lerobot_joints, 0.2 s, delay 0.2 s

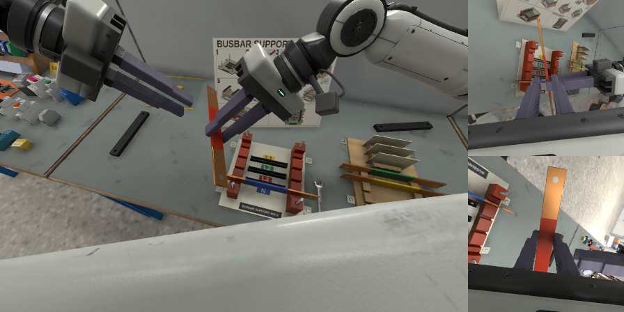R joints 81 49 -72 123 105 -60 71, 369 -7 204, 0 70 -71, 0 71 70, 30. L joints 123 53 -112 113 -41 52 45, 406 57 258, 0 -70 -71, 0 -71 70, 22. Torso joints 328. Base. Camera 138 -10 475, 52 -7 -85, -14 -99 0
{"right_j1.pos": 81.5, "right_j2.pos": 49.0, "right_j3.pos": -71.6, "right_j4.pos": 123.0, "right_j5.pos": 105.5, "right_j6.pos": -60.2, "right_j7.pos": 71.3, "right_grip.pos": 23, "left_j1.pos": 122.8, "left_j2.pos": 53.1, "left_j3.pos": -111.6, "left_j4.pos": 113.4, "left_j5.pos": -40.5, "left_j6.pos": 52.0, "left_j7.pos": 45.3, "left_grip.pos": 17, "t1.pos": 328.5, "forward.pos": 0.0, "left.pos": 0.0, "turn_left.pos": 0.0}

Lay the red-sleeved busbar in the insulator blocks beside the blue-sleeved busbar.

{"right_j1.pos": 81.5, "right_j2.pos": 49.1, "right_j3.pos": -71.5, "right_j4.pos": 123.1, "right_j5.pos": 105.4, "right_j6.pos": -60.1, "right_j7.pos": 71.2, "right_grip.pos": 0, "left_j1.pos": 121.0, "left_j2.pos": 50.6, "left_j3.pos": -112.4, "left_j4.pos": 114.4, "left_j5.pos": -42.3, "left_j6.pos": 47.9, "left_j7.pos": 46.5, "left_grip.pos": 17, "t1.pos": 328.6, "forward.pos": -0.1, "left.pos": 0.0, "turn_left.pos": 0.0}
